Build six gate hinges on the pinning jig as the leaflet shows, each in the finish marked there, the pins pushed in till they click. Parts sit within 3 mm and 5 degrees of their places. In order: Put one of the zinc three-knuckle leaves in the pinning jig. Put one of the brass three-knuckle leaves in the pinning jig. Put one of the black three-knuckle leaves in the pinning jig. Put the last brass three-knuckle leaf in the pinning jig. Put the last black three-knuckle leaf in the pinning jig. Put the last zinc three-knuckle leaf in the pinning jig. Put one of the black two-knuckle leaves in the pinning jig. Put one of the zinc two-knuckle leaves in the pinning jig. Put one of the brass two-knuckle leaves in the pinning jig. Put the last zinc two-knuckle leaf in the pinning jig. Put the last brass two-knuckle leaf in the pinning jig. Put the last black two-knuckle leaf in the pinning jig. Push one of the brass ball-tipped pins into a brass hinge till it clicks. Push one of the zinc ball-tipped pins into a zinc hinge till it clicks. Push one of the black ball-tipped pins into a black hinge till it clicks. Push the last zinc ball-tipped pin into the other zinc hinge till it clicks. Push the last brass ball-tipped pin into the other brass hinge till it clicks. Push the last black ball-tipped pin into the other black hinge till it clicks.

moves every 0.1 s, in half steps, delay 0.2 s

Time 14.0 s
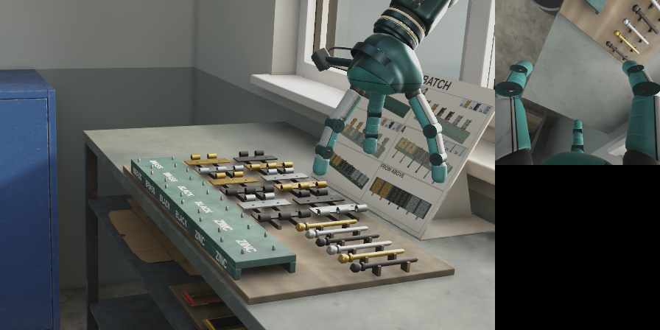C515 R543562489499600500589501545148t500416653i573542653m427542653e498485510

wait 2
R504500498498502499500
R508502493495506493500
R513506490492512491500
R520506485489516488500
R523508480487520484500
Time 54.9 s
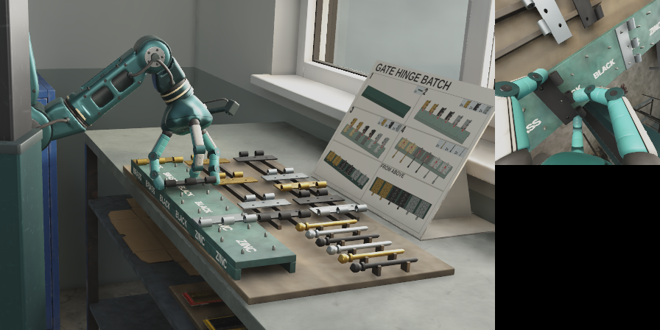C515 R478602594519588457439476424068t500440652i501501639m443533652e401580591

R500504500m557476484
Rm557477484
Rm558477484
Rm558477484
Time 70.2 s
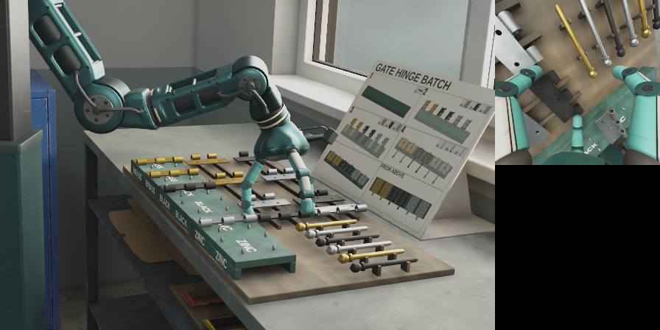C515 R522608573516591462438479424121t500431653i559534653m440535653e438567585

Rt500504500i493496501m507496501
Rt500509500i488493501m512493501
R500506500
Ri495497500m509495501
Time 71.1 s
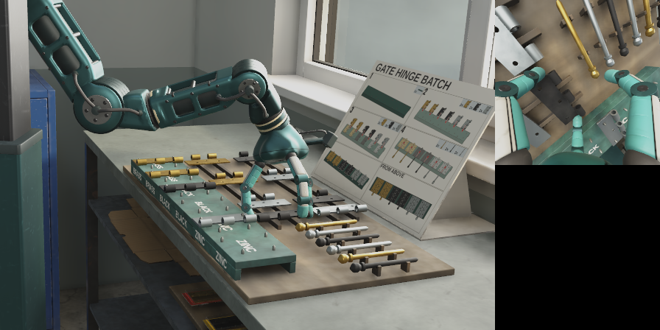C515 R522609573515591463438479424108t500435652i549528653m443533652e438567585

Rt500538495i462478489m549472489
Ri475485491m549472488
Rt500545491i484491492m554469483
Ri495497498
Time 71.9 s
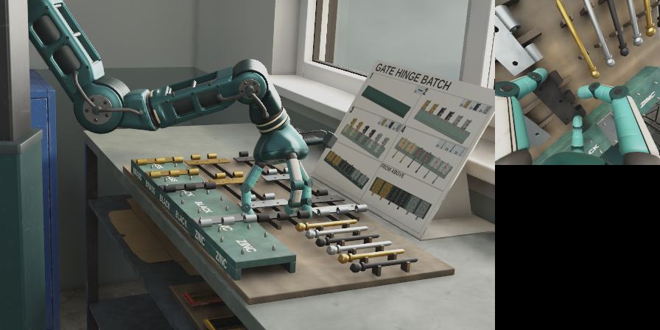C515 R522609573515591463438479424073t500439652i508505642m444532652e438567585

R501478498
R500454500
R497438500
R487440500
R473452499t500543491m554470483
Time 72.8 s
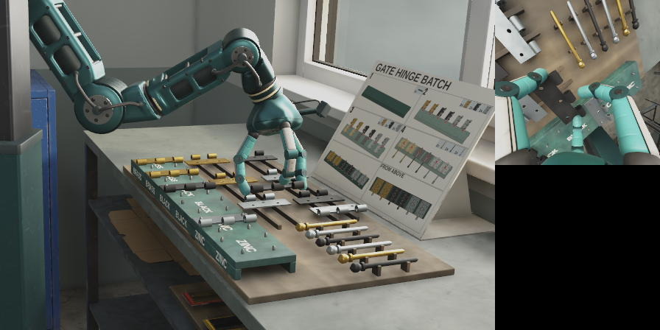C515 R515595572516591462438480424073t500439652i508505642m444532652e434569585

R402500498m555471483
R412502498m555471483
R431510496m555471483
R451518497m555471483
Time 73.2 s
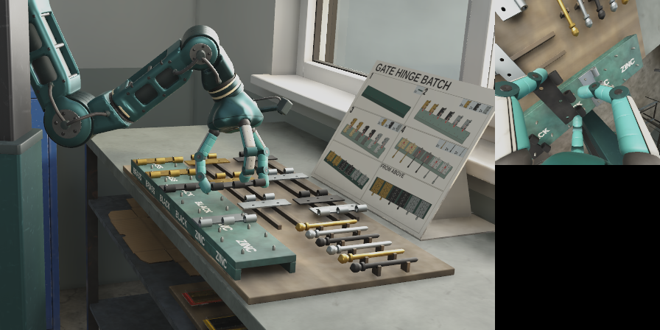C515 R498595572517591463438480424073t500439652i508505642m444532652e423574585

R473524499m555471483
R489526501m555471483
R497518500m555471483
Rm555471483
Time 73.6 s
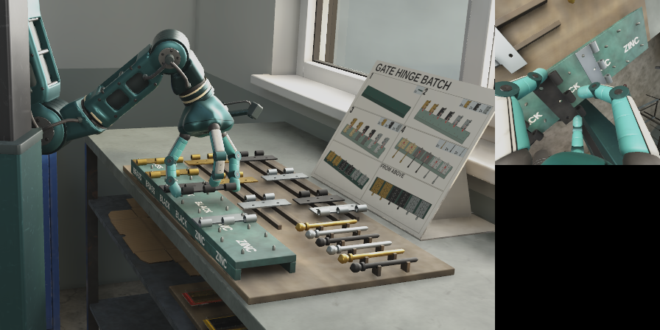C515 R487598571516591463438480424073t500439652i508505642m444532652e412578586

Rm555471483
Rm555472483
Rm555472482
Rm556472483
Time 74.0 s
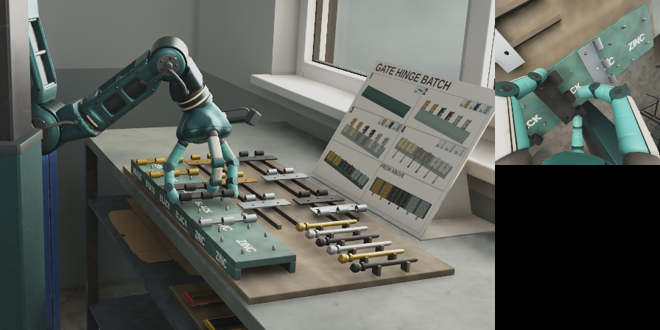C515 R487601571516591462438480424073t500439652i508505642m444532652e410578586

Rm556472483
Rm556472483
Rm556472482
R502502501500498500500m556472482
R503504503500496500500m556472482
R503506503m556472483
R502506501m556473483
R500510500m556473482
R498512499m556473482
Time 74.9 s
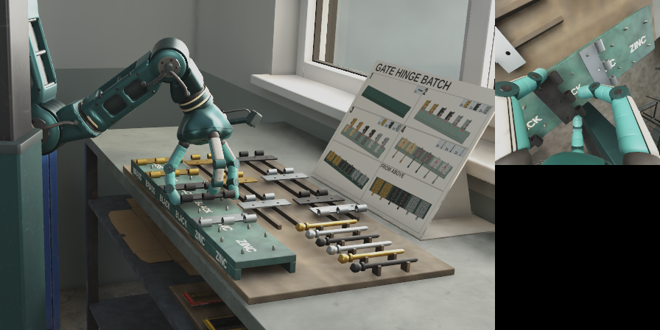C515 R488601571517591463439479423073t500439652i508505642m444532652e410578586

Rm556473482
Rm556473482
Rm556473482
R500500500m557473482
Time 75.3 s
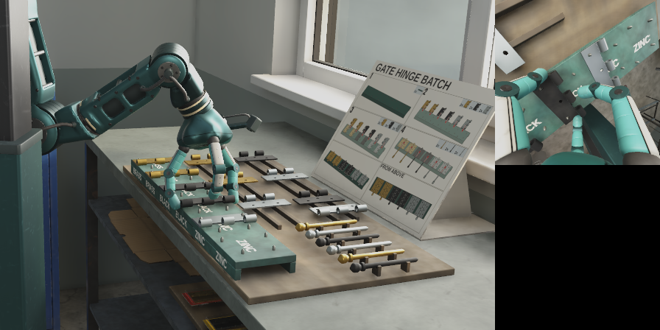C515 R487603571517591463439480423073t500439652i508505642m444532652e409578586

Rm557473482
Rm557473482
Rm557474482
Rm557474482
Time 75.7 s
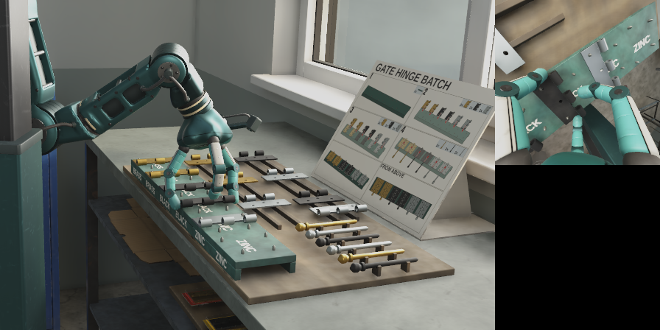C515 R488603571517591463439480423073t500439652i508505642m444532652e409578586

Rt500533495m544478491
Rt500511500m516493500
R500498500t500499500m500500501
Rt500499500i501501500m499500500
Rt500498500i502501500m499500500
Rt500498500i503502500
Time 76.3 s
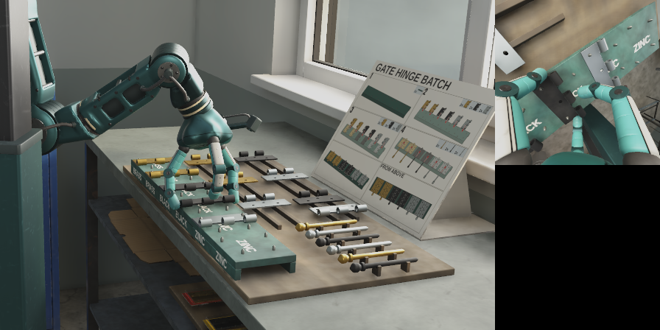C515 R488603571517591463439480423077t500437652i508505642m441534652e410578586

R500496500t500496500i509505503m497502500
R500488500t500490500i523513508m491505500
R500476500t500489500i532519509m489506500
R506466502t500495500i533519506m494504500
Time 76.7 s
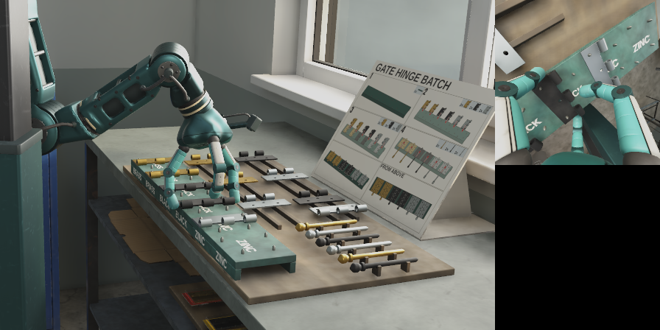C515 R488603571516591463439480423082t500434652i512507643m440534652e410578586

R513464503t500501500i527516502m500500501
R529474505t500504500i518511500m503498500
R547488509t500505500i510506500m504498500
R571500516m504498500
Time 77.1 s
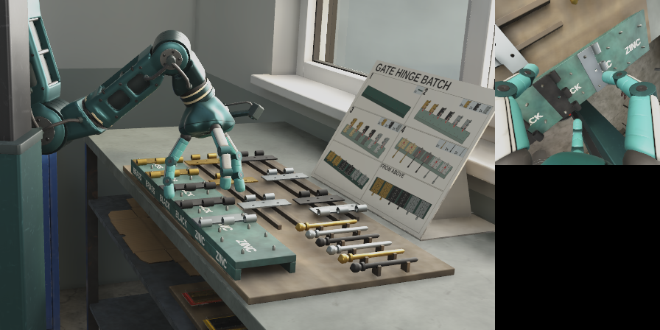C515 R489597572517591463439480423123t500426652i549528653m431540652e414577586

R590504519i502501500m504498500
R603504522m504498500
R608502523m504498500
R609502524m503498500
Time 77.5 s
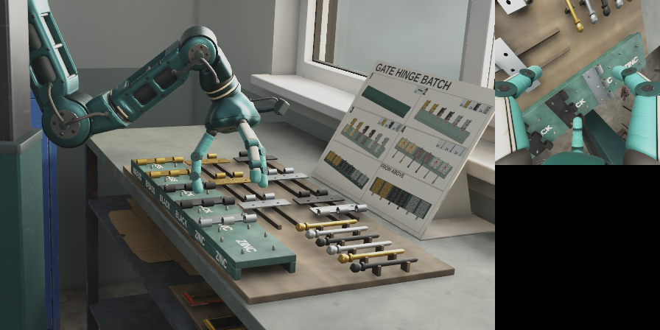C515 R502596574516591462439479423124t500431652i559534653m436537652e425573586

R609504524501500498500
R609504524
R608504523
R599504521500500497500
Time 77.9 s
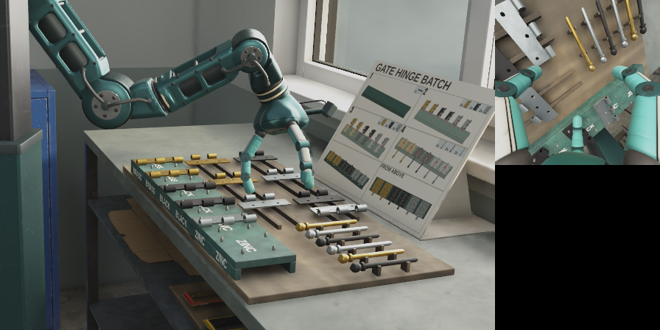C515 R524597579515591462439479424121t500431652i559534653m440535652e443564588

R587504519
R564502513
R541500507
R517500504
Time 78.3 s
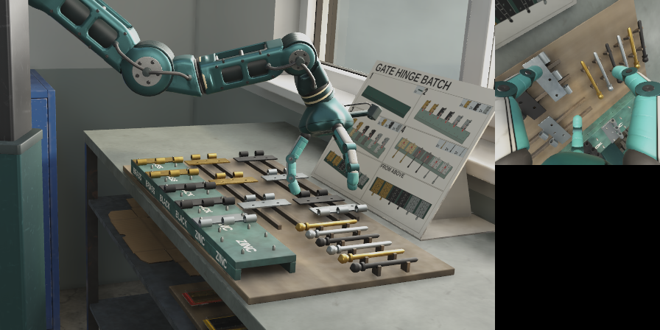C515 R546598584515591462439478424121t500431652i559534653m440535652e462544590

R506498502501500498500
R500500500
hold
hold
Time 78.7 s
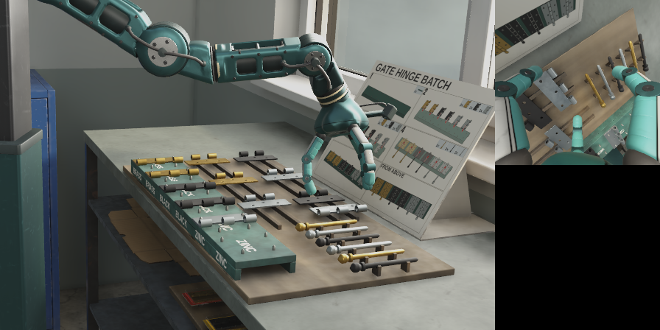C515 R549598585516591462439479424121t500431652i559534653m440535652e464541591

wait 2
R500506500
R500516500
R498530499
R500540497501500498500
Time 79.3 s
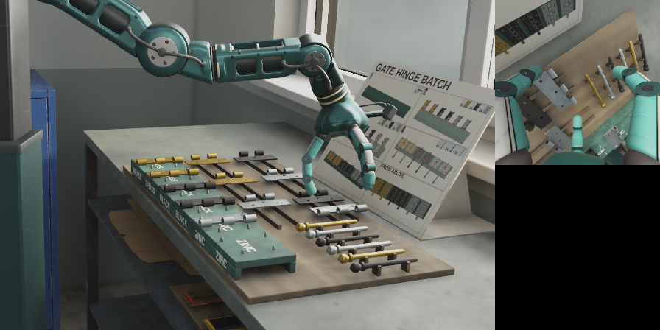C515 R550598585516591462439479424121t500431652i559534653m440535652e464541590

R500542497
R500534500
R500526500
R500520500
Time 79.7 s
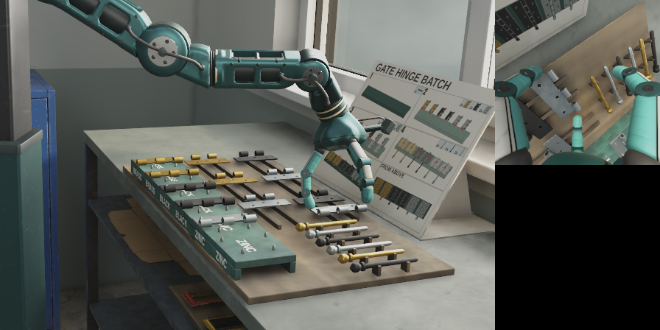C515 R549606584516591463438480424121t500431652i559534653m440535652e464541590

R500512500
hold
hold
hold
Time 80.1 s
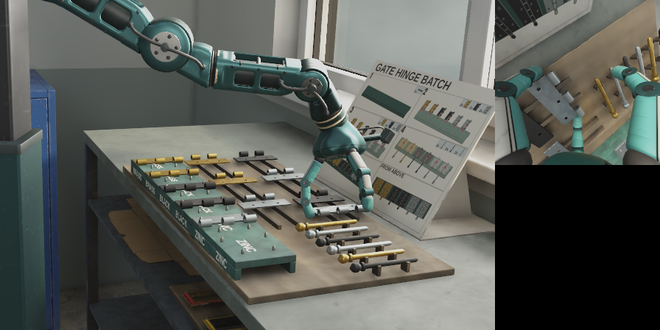C515 R550609584516591463438480424121t500431652i559534653m440535652e465539590

hold
Rt500505500i495497500m506497500
Rt500511500i490495500m511494500
Rt500511500i490494500m512493501
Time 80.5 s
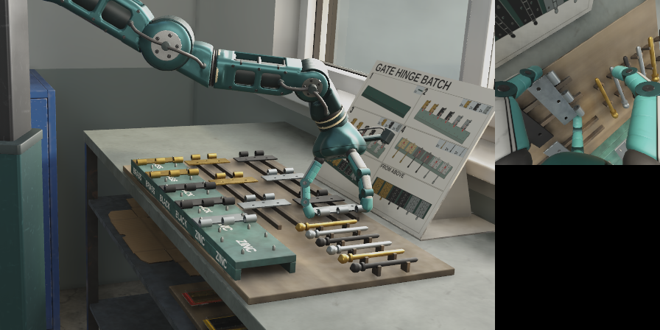C515 R549609584516592463439480424120t500431652i559534653m440534652e465539590

Rt500496500i490494500m501499501
Ri490494500
Ri490494500
Rt500499500i490494500
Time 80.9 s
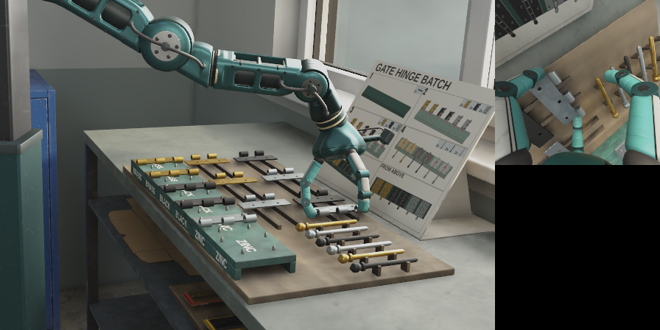C515 R549609584516592463439480424107t500432652i545526653m443533652e465539590

Rt500510501i494496499m509495501
Rt500526500i480488494m528484499
Rt500537496i467481486m544474492
Rt500538494i468481484m550471487
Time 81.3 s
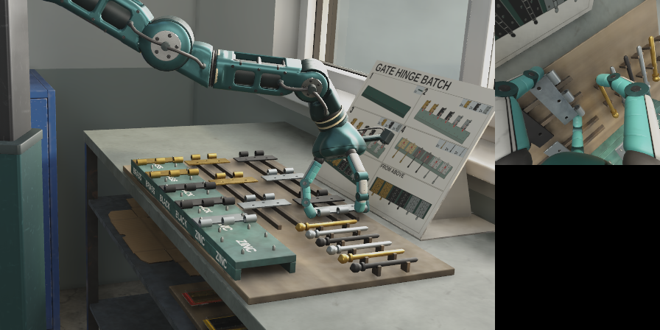C515 R549609584516592463439480424097t500435653i536521652m443533652e465539590

Rt500541492i478487487m554469483
Rt500541492i492495497m553470484
Ri500500503
Ri503502505m554470484
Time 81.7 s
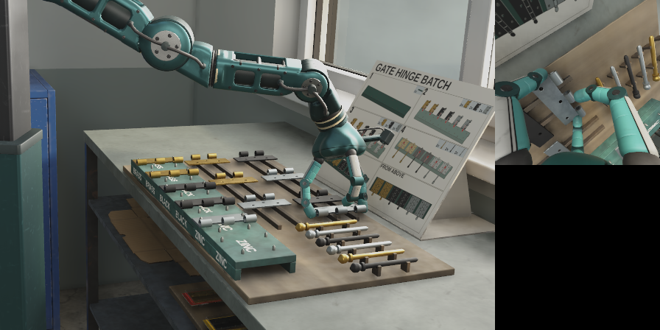C515 R549609584515592463439480424068t500439652i501501636m444533652e465539590

R501498498i502501502m554470484
R501486498i500500499m554471484
R501464498m554471484
R500442500m554471484
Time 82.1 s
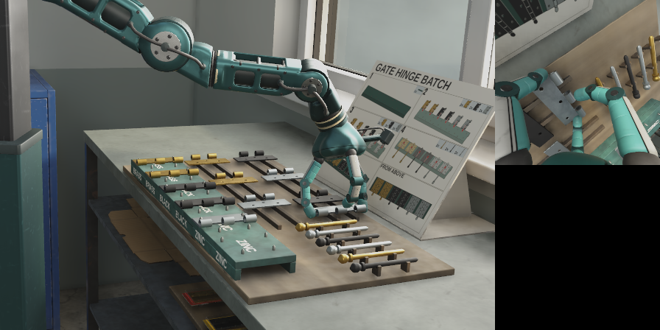C515 R549609584516592463439480424069t500440652i503502640m443533652e465539590

R495436493m554471484
R485444483i500500501m554471484
R474466466m555472484
R465484451m555472484
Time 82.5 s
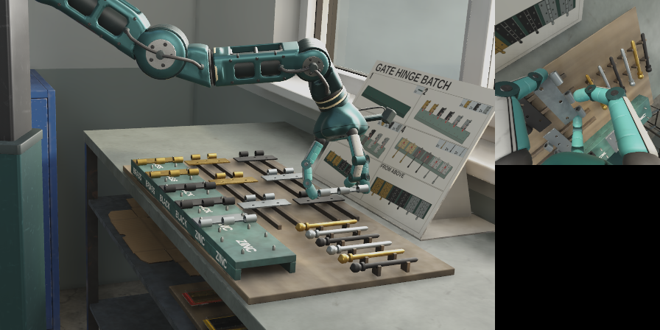C515 R548597583517591463438480424069t500440652i502501639m443533652e462544589

R452496435m555472484
R440498421m555472484
R433500410i500500499m555473484
R432500406m555473484
